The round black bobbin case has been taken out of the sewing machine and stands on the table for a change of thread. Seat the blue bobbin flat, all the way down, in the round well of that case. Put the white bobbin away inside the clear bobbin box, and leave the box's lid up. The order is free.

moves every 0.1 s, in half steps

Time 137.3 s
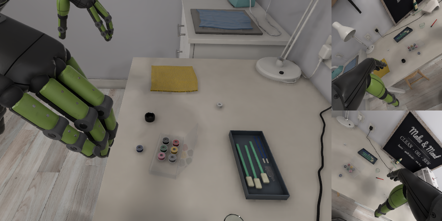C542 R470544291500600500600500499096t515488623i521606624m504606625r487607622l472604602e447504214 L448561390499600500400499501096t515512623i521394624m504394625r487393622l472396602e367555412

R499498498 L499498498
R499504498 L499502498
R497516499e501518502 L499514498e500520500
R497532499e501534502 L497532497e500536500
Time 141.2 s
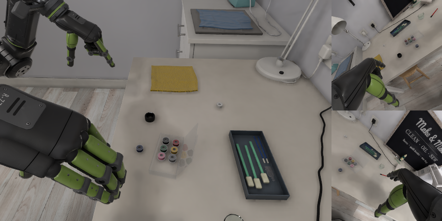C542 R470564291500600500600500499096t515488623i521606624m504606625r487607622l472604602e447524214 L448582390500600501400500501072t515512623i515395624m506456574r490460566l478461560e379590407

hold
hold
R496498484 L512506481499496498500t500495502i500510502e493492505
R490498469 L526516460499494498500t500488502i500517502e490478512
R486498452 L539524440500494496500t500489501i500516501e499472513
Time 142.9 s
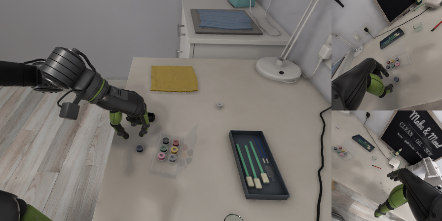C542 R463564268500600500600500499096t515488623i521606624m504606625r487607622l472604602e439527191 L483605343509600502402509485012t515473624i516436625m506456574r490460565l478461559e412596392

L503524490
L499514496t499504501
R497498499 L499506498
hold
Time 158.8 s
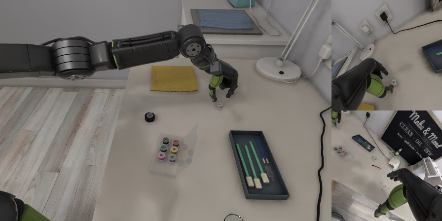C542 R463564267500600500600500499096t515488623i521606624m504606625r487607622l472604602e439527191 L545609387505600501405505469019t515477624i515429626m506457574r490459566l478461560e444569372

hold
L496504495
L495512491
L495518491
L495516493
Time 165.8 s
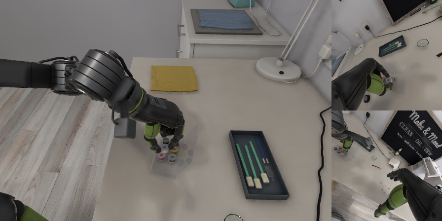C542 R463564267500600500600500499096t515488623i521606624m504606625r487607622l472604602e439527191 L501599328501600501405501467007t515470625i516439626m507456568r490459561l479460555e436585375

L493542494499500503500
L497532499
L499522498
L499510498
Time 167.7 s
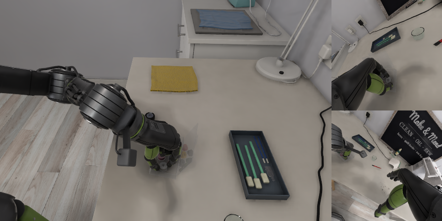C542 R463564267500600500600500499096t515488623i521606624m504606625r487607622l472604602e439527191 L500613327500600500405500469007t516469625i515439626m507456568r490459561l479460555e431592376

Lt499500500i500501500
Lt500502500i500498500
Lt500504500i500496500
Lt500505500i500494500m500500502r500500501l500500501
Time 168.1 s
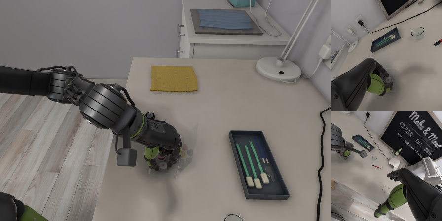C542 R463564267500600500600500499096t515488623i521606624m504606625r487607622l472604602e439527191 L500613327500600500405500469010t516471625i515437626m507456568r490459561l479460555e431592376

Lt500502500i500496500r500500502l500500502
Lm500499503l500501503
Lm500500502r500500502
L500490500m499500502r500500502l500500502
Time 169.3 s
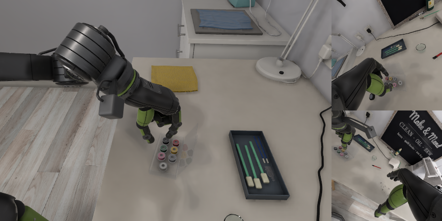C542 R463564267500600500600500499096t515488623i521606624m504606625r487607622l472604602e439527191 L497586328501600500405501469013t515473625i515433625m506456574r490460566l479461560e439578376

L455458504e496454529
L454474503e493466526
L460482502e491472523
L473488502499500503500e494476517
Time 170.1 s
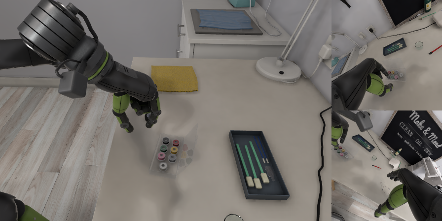C542 R463564267500600500600500499096t515488623i521606624m504606625r487607622l472604602e439527191 L488581328500600499405500469013t515473625i515433625m506456574r490460566l479461560e437568383

hold
hold
hold
hold
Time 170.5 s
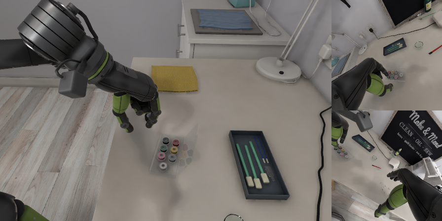C542 R463564267500600500600500499096t515488623i521606624m504606625r487607622l472604602e439527191 L488581328500600499405500469013t515473625i515433625m506456574r490460566l479461560e437568383

done
